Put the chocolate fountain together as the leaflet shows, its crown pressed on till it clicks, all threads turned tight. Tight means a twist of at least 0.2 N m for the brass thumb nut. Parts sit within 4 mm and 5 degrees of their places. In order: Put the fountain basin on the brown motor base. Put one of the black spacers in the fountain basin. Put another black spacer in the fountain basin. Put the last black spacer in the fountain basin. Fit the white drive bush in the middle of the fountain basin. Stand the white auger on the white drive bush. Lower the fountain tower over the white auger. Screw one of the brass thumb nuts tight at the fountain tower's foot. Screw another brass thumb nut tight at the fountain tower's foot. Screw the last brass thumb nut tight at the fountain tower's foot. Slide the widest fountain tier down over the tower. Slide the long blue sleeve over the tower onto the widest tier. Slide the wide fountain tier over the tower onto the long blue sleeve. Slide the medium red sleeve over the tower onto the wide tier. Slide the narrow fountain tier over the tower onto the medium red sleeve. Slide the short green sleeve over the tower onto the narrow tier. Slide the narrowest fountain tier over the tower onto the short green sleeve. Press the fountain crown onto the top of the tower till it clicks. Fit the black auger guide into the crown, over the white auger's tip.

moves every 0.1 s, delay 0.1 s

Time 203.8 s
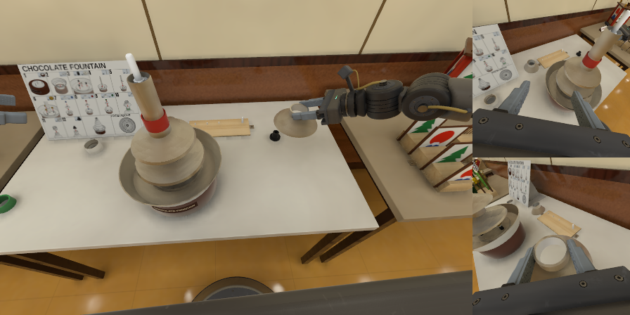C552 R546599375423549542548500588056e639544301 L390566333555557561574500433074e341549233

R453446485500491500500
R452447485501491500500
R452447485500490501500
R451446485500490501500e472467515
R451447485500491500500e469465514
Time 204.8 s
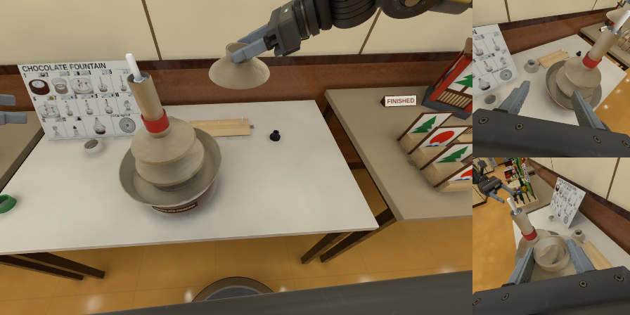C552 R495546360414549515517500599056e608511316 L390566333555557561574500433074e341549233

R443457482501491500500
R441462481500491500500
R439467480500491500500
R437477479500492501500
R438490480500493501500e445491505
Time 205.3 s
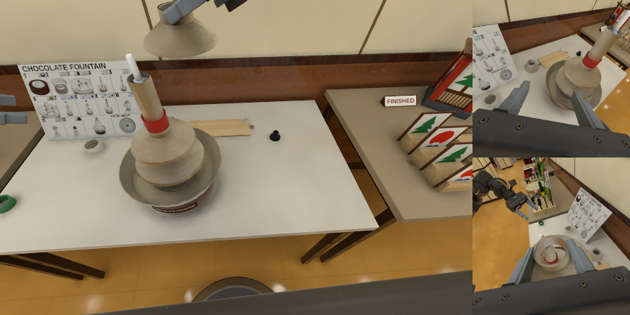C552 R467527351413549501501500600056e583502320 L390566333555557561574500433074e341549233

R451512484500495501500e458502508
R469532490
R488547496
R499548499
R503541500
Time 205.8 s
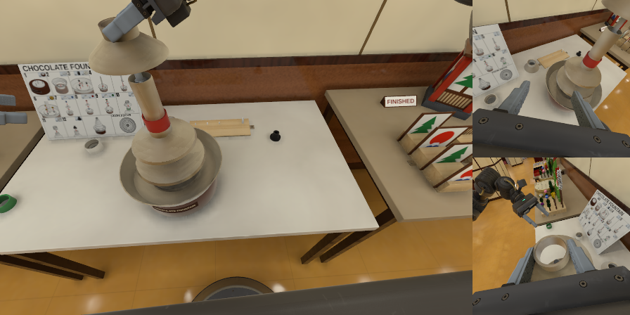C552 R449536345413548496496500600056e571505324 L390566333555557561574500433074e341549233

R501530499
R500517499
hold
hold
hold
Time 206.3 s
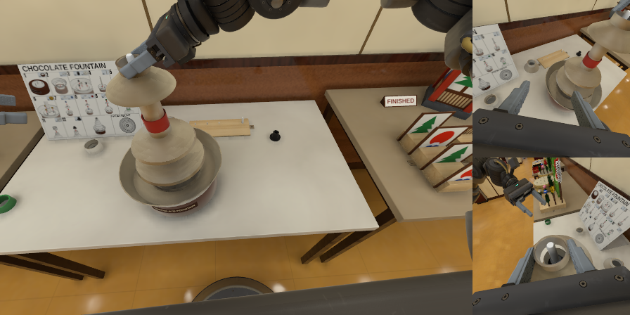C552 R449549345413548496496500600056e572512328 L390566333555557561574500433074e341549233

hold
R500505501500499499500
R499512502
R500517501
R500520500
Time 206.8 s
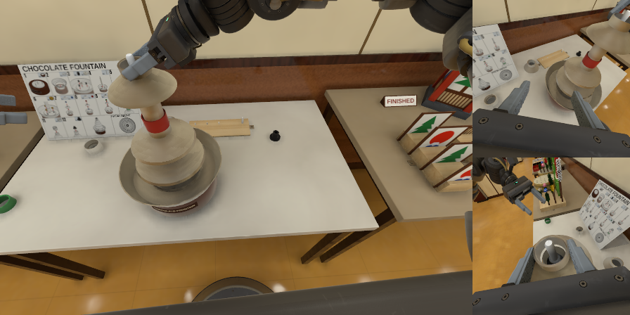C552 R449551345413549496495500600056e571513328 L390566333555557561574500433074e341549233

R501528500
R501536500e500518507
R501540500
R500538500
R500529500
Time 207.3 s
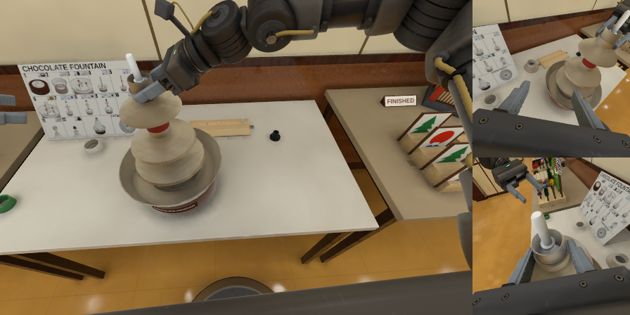C552 R449566345413549495495500600056e571521332 L390566333555557561574500433074e341549233

R501521500
R501510500
hold
hold
hold
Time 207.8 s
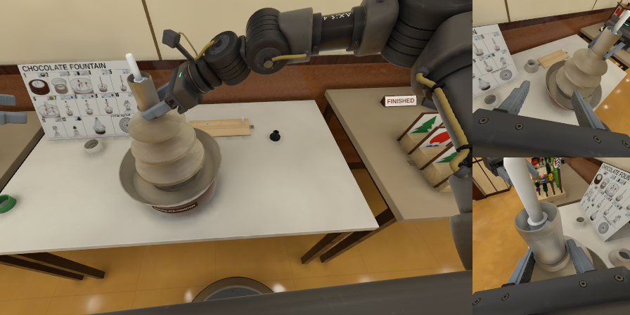C552 R449575345413549496495500600056e570527333 L390566333555557561574500433074e341549233

hold
R501499500
hold
hold
R501499500500500500517
hold
R502499500
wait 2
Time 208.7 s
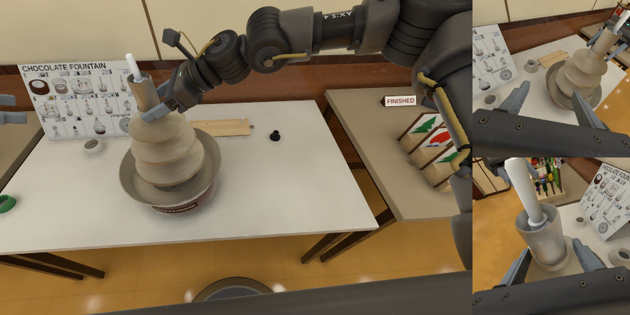C552 R449575345413549496495500600073e570526333 L390566333555557561574500433074e341549233

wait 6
R500501499
hold
hold
hold
R511493501 L491508499499497500500
R523487501 L479517497499493500500
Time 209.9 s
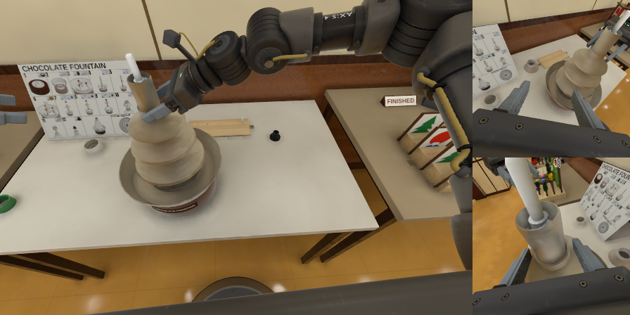C552 R449575345413549496495500600073e570526333 L390566333555557561574500433074e341549233

R539479502500501500500 L465529493499487500500
R549477501e547484487 L456535489500484501500
R560479503500504500500e556484481 L448541487500481501500e504501458
R566485503499506499500 L443543487500480501500e505502462
R568491503499508498500 L443544487499479500500
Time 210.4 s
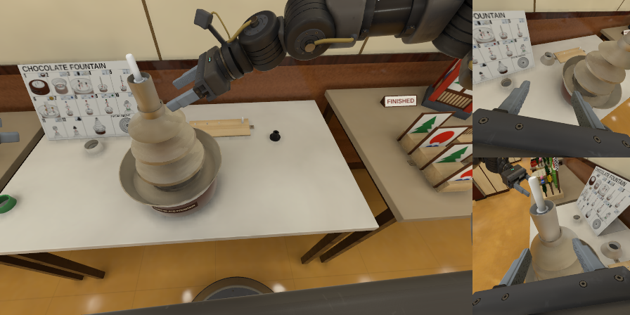C552 R468566346413549498497500600073e589521328 L373580330541558570586500449074e341549219

R569494504499509498500 L442543486499479500500
R570497504500510498500 L443544485499479500500
R570498504500510499500 L442544486500479501500
R570498503499510499500e553505460 L444545487499479501500
R570500504499511498500 L443547488499480501500
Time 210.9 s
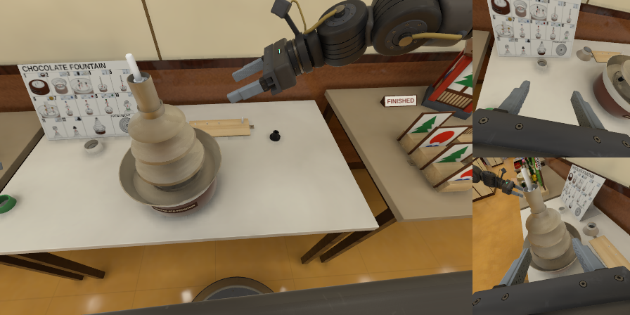C552 R501563348415551511513500599073e618520314 L345601323515559579598499482074e343549206

R570501504499511498500 L445548490499481500500
R570503504499511498500 L447550491500481500500
R571504504499512498500e540517452 L448552493500481500500
R571504504499512497500 L451553495499482501500
R571504504500512497500 L457552500499485501500
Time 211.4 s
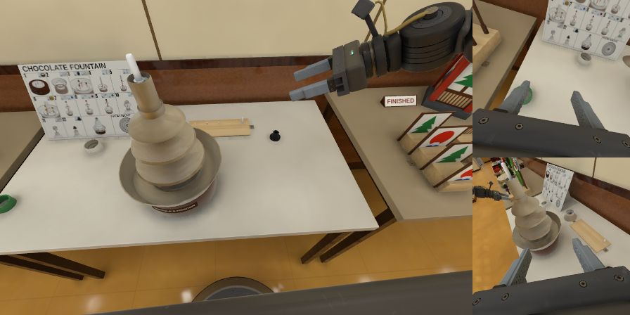C552 R535564350419553526531501595073e642526292 L318625318489560579599499514074e342551210

R571504504500512498500 L466550505500489501500
R572504504499512498500 L479540509500494500500
R571504504499512498500 L491528510500497500500
R567502503499511498500 L498515508
R560502502499510498500
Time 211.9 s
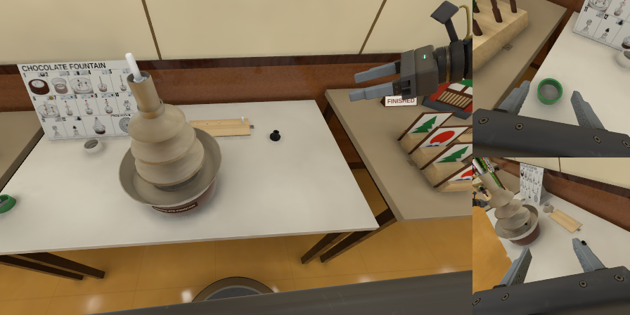C552 R569565351427555541549501587073e655539270 L304645319476560576596500530074e341559227

R547501502499508498500
R533501502500506498500
R518500502
hold
hold
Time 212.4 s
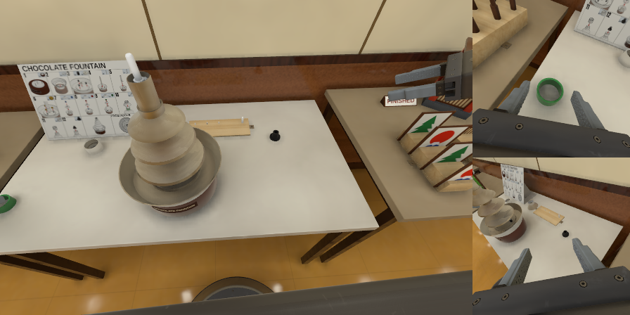C552 R590566352434557549559500581073e657546262 L304647320476560576595500530074e341560229

hold
L499508505
L498516509
L498522512
L497521512e503513525
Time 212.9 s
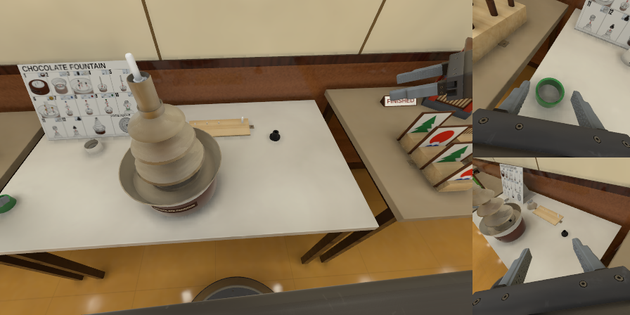C552 R590565352434557549559500580073e657546262 L303651323476560576595500530074e341562232

L498518510e503513523
L498513507e503510518
L499509503
R500500500
hold
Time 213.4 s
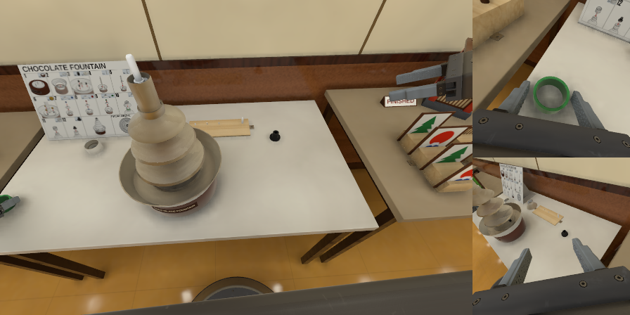C552 R590566352434557549559500580073e658546262 L302659326476560576595500530074e342568241

hold
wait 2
L500500500500500500460
L500500500500500500460
L500500500500500500460
L500499500500500500460
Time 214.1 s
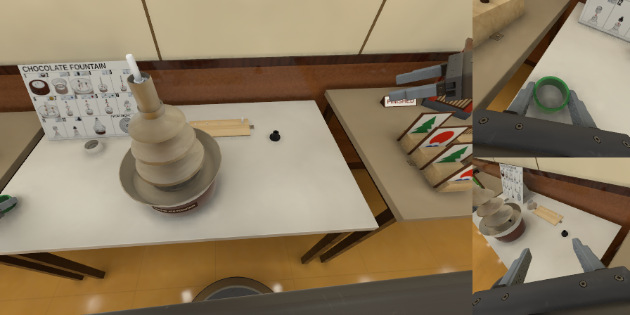C552 R590566352434557549559500580073e658546262 L302659326476560576595500530056e342568241

L500499500500500500490
L500499500500500500490
L500500500500500500490
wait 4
L501488500
L503474500500501500500
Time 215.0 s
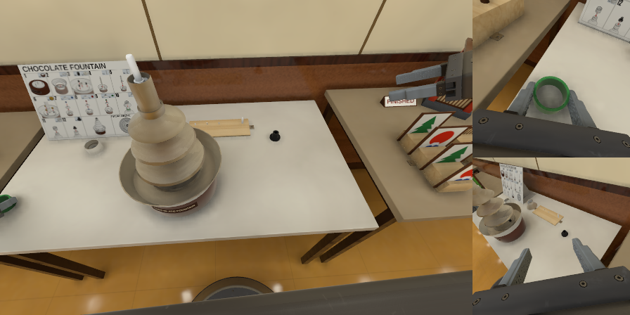C552 R590566352434557549559500580073e658546262 L302658326476560576595500530056e342568241

L512458501500503500500
L525451502500507500500
L540449504500512500500
L551452506500515499500
L557455507500517499500
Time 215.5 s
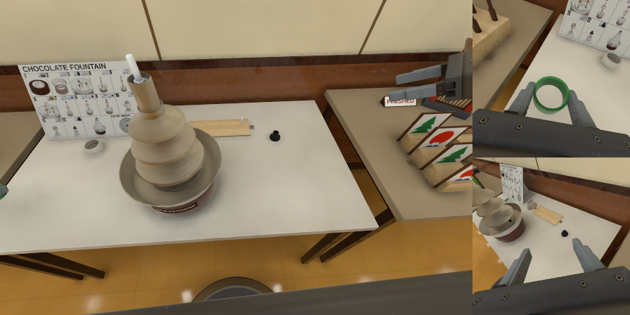C552 R590566352434557549559500580073e657546262 L316635328486560579599500517056e341556224

L558455507500517499500
L558454507500518500500
L557453507500518500500e502497487
L557452507500518500500e501500493
L557452508500518499500
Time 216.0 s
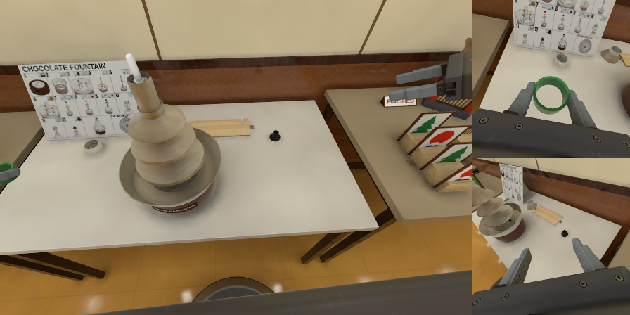C552 R590566352434557549559500580073e657546262 L341615331506560580600501491056e341553216

L555452508500518499500
L555452508500518499500
L556451508500518500500
L556451508499518500500
L555451508499518499500
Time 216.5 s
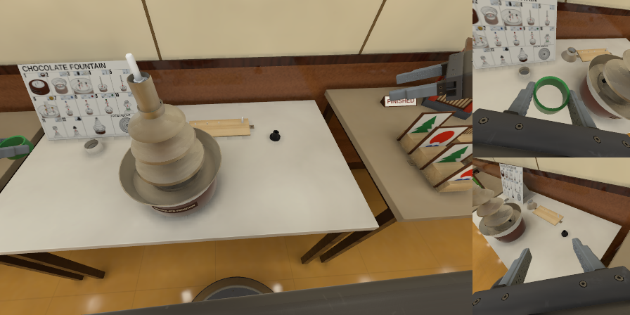C552 R590566352434557549559500580073e657546262 L370590334531560573592501461056e341552221

L555450509500519499500
L554451509500519499500
L555451508500520500500
L555452508500520500500e505481547
L555453508500520500500
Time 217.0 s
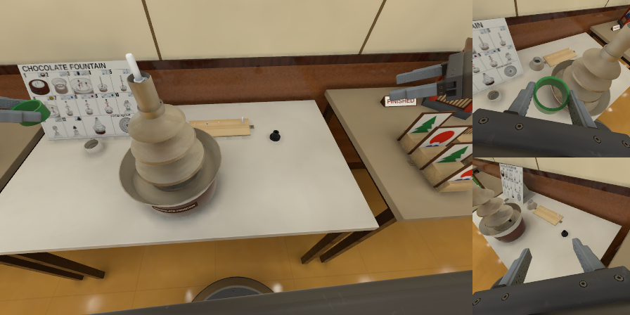C552 R590566352434557549559500580073e658546262 L396566338553560560575500433056e341547241

L555454508500520500500
L556455508500521500500
L557456508500522500500
L559458508500523500500e527468554
L561462508500525500500e532467553
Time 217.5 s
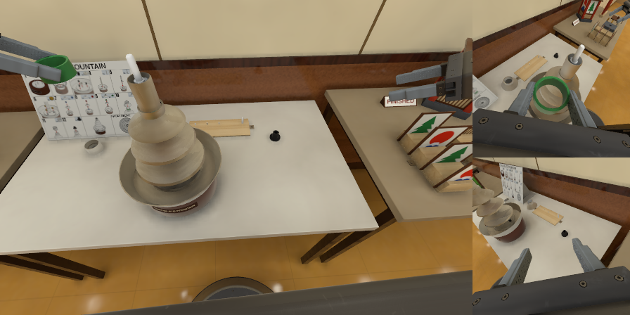C552 R590566352434557549559500580073e658546262 L420546341569561540550500413056e347537261

L562468508500526499500e537468552
L563479509500527499500
L559493508500526499500
L541517505500518500500
L520535502500509500500
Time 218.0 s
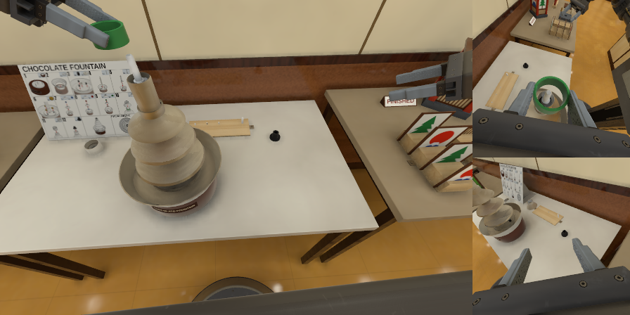C552 R590566352434557549559500580073e657546262 L450536345579560507508500400056e365522287

L503539500
L497530499
L498517499
hold
hold
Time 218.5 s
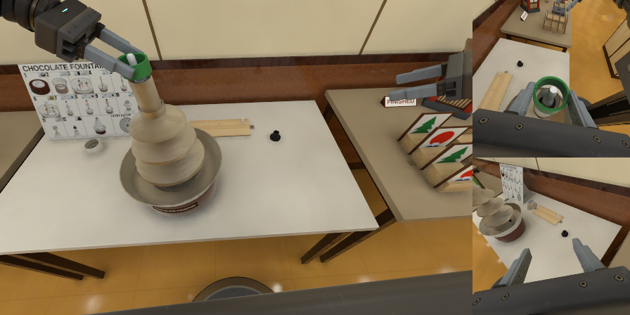C552 R590566352434557549559500580073e658546262 L453550345580560503504500400056e366530291

hold
L498500500
L498503500
L499508500
L500512500501500500500
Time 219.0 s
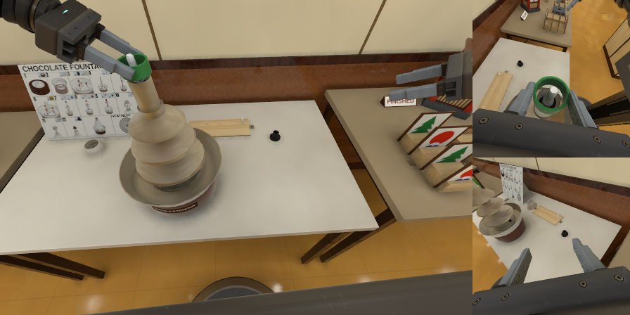C552 R590566352434557549559500580073e658546262 L453551345580561503504500400056e366531290

L499515500
L499518499
L499524499
L500528500
L500529500
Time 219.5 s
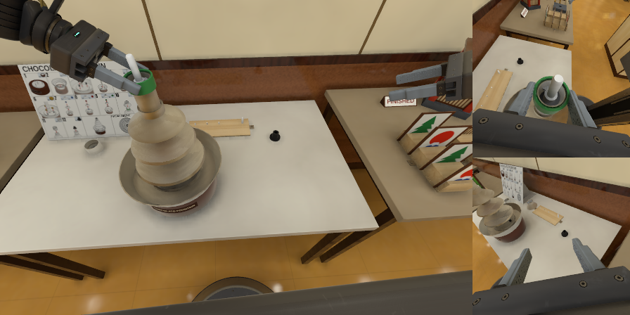C552 R590566352434557549559500580073e657546262 L452560345580560504504501400056e364535290

L500525500
L500519500
L500512500
hold
hold
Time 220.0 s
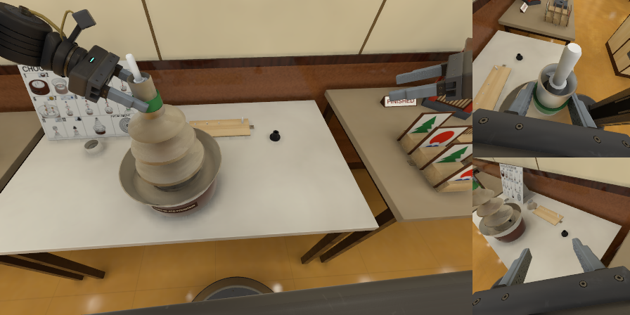C552 R590566352434557549559500580073e658546262 L452569346580560504504501400056e363541290

hold
L500500500500500500517
hold
L499500500
hold
hold
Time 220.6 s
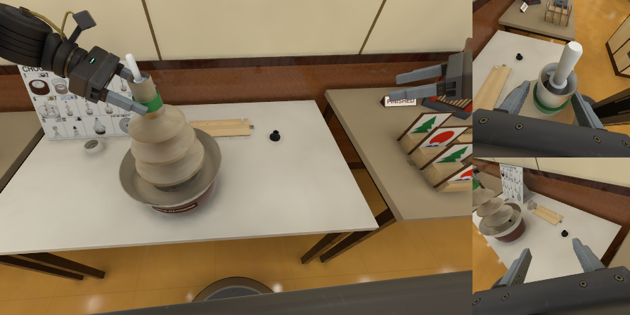C552 R590566352434557549559500580073e657546262 L452569346580560504504501400073e362541290

L500499499
hold
L500499500
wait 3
L491493499
L480485499
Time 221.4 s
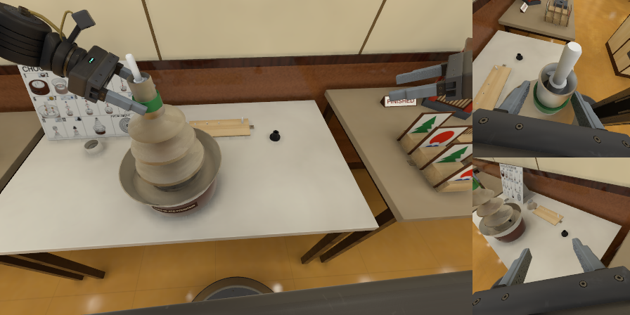C552 R590566352434557549559500580073e657546262 L452569345580560504504501400073e362541289

L466476501500498500500
L459477506500497499500
L460492524500491497500
L468514542500485496500
L478534553501481495500
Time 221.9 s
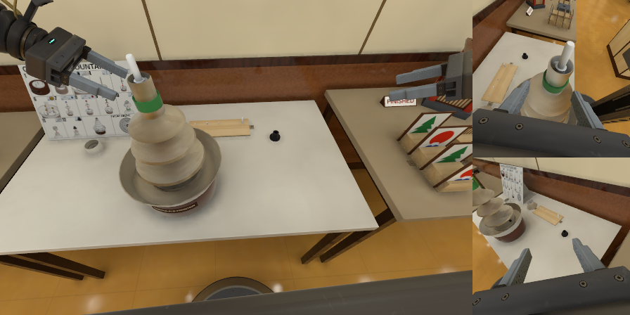C552 R590566352434557549559500580073e657546262 L437561349580559508509501400073e359537285

L485542554501480496500
L490547551501479497500
L493549548501479498500
L496552545501479499500
L497555545501479500500
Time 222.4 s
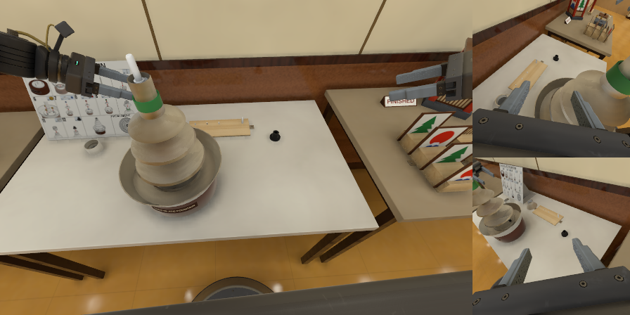C552 R590566352434557549559500580073e658546262 L430580373577554534541500409073e360550287

L497556543500479501500
L496557542499479501500e515529514
L495556540499479501500e517527515
L494557540498479502500
L492557540498478503500
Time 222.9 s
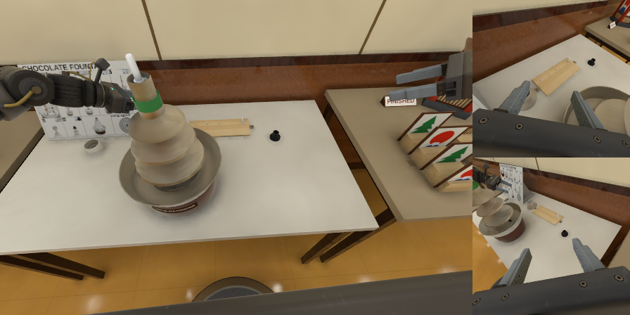C552 R590566352434557549559500580073e657546262 L427607394561555557569500427073e366564294

L491556539497479503500
L493554534497482502500
L497549529498486501500
L501538521499492501500
L504526514
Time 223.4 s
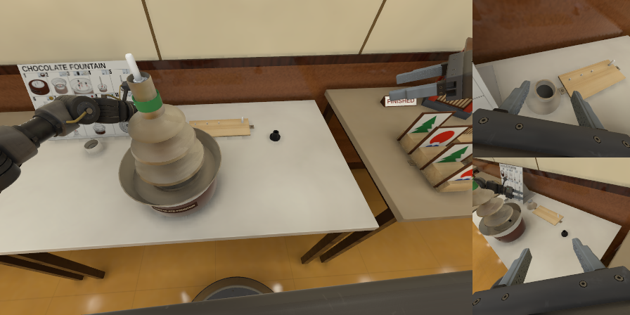C552 R590566352434557549559500580073e657546262 L423633411540560570587500451073e380577303

L504513507
hold
hold
hold
L502508503
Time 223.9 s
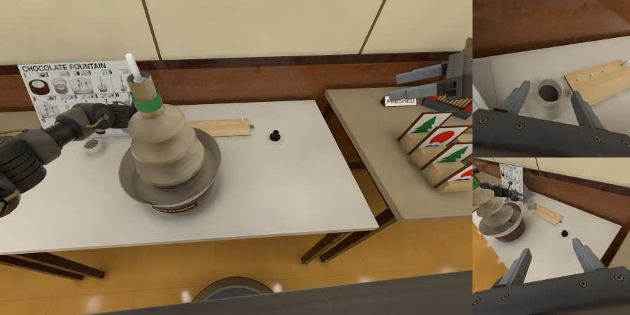C552 R590566352434557549559500580073e657546262 L424640415537560571588500453073e387580307

L505516507500499500500
L507522509
L506520510
L504518508
L503514506
